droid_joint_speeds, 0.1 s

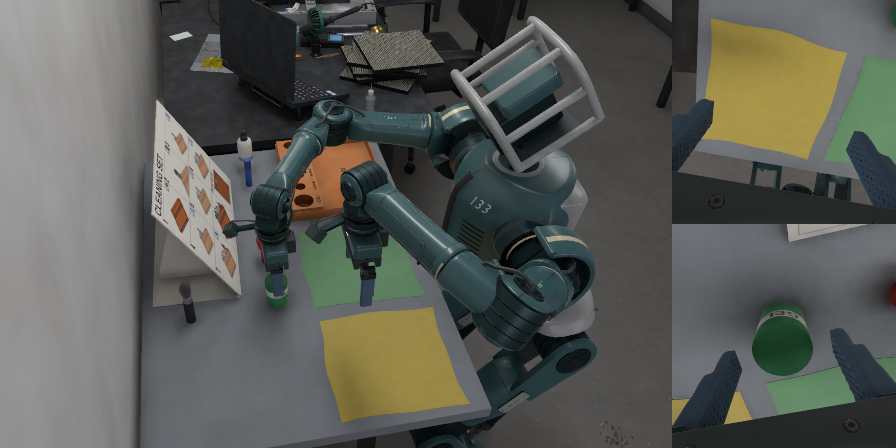R joints 99 11 -95 72 -81 90 -120, 518 -21 78, -1 -1 -100, 2 -100 1, 74. L joints 134 41 -104 106 -55 97 -118, 383 164 247, 0 0 -100, 0 -100 0, 110. Torso joints 266. Base. Camera 594 963 1107, -15 -73 -67, -98 19 2

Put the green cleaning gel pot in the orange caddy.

[-0.14, 0.00, -0.11, 0.01, -0.09, -0.17, 0.00, 0.39, -0.01, 0.00, 0.00, -0.01, -0.01, 0.00, -0.01, 0.00, 0.002, 0.000, 0.000, 0.00]
